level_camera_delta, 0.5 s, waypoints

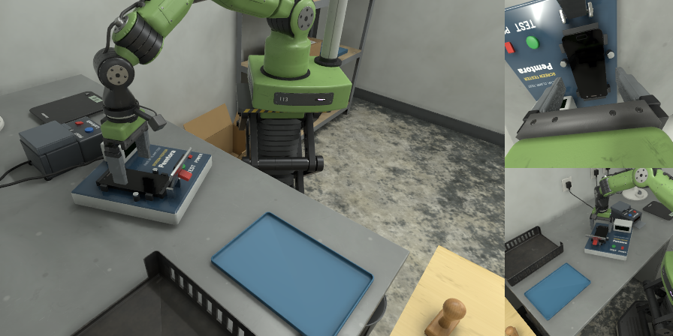R -252 466 626, -1 100 -1, -24 -1 -97, 94. Camera 568, 2 60 80, 100 -4 0

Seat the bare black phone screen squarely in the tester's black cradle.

R501431500500500500500
